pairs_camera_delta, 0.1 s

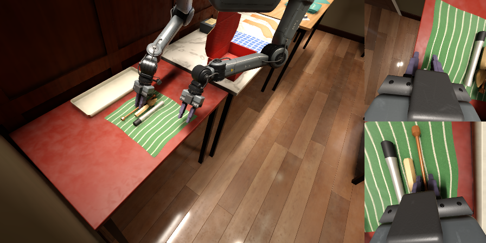R -223 -85 1023, -32 84 45, -79 -49 36, 18. L 10 -17 907, -34 88 33, -83 -45 32, 34. Base. Camera 746, 6 -66 -75

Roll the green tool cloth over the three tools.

R: position x=+1 y=-7 z=-8 rotation rx=+0.0 ry=+0.1 rz=-0.1 | L: position x=+1 y=+0 z=+0 | base forward=+0 left=+0 turn_left=+0.0
